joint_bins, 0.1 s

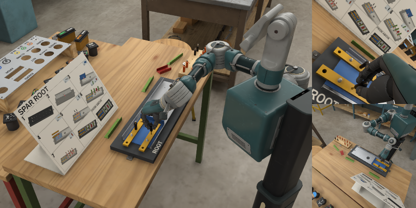R joints 83 -2 -92 113 44 -90 83, 371 225 82, 5 -3 -100, 86 51 3, 4, tips 15 37 125, 24 54 125, 7 57 126, -10 42 60, -22 40 55. Torso joints 692. Base. Camera -437 768 1013, 63 -44 -64, -58 -82 0

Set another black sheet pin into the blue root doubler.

127 128 127 128 127 129 128 0 128 132 126 128 128 128 128 126 127 128 128 128 128 128 128 128 128 128 128
